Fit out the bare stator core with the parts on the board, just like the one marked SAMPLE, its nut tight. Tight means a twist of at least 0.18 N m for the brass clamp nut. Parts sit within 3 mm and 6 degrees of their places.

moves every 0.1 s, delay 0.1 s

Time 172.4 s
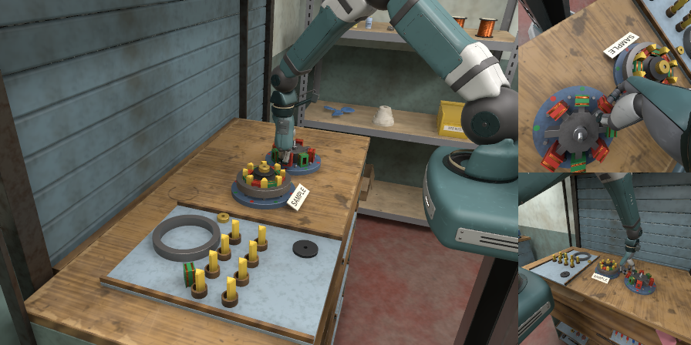C526 R524623536514580558483559421000t519544620i517570608m506544574e565503485

Rt498499503
Rt501500503
Rt501502501
Rt501502499
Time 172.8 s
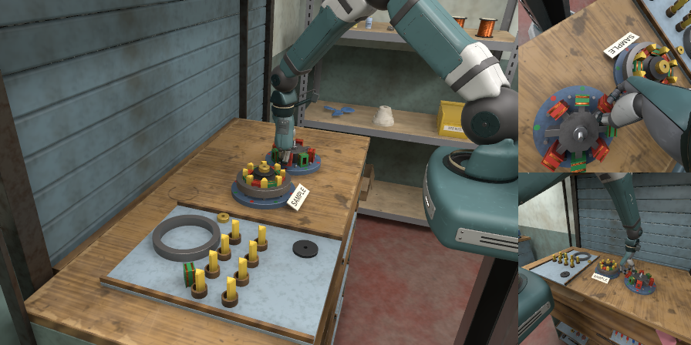C526 R524623536514580558483559421000t517543623i517569608m506544574e565503485

Rt501499499
Rt506483503
Rt509472503
Rt510467503
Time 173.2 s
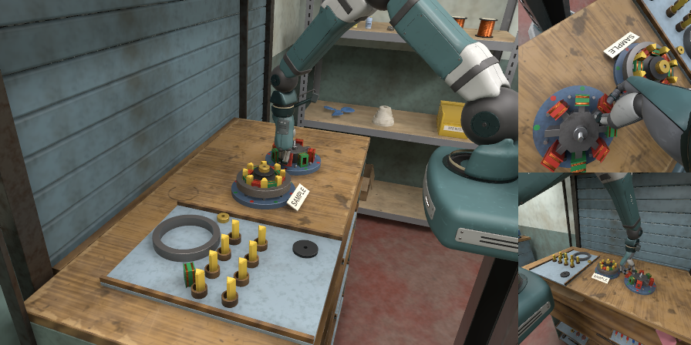C526 R523623536514580558483559421001t519540623i517569608m506544574e565504485

Rt508467500
Rt497485499
Rt493499500
Rt492507500
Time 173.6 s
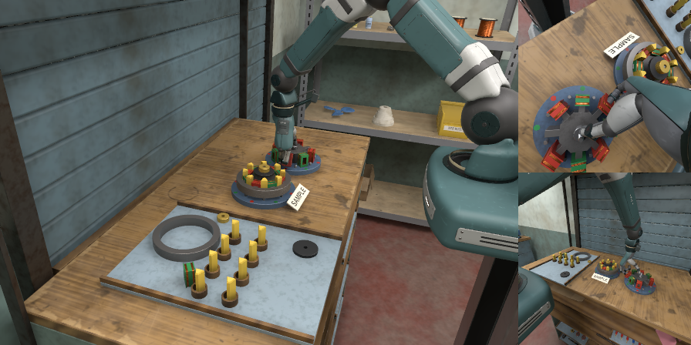C526 R524623536514580558483559421035t528506625i517569608m506544574e565504485

Rt495508500
Rt498505500
Rt500502500
hold
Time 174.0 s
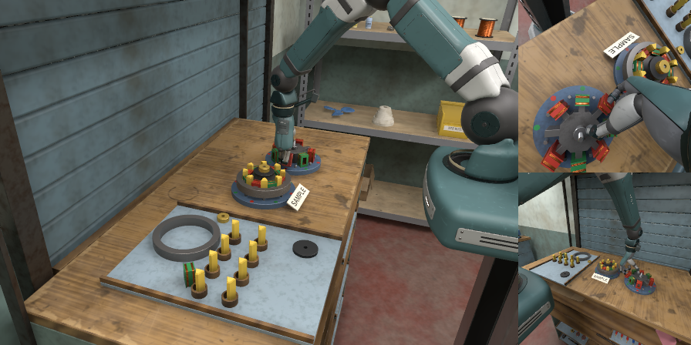C526 R524623536514580558483559421027t519514626i517569608m506544574e565504485

hold
R500500498
R499500496
R498500495
R498500494
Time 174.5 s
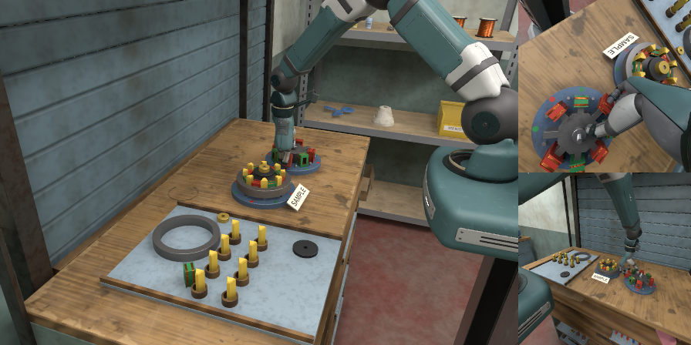C526 R523623535514580558483559421027t520514626i517569608m506544574e565503485

R498500494
R498500495
R499500495
R499500495
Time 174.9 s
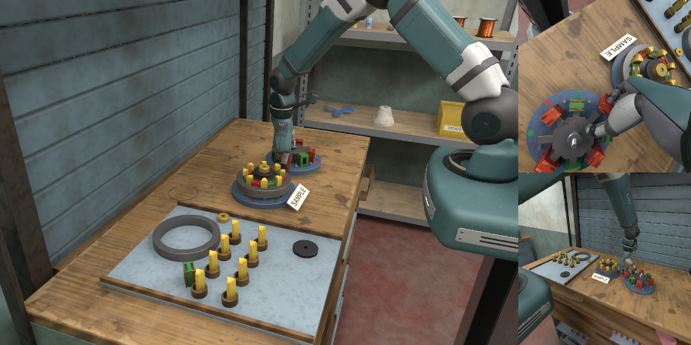C526 R522623533514580558483559421028t520514626i517569608m506544574e564503484

hold
hold
hold
R500497502t498498494
R500495504t497502486
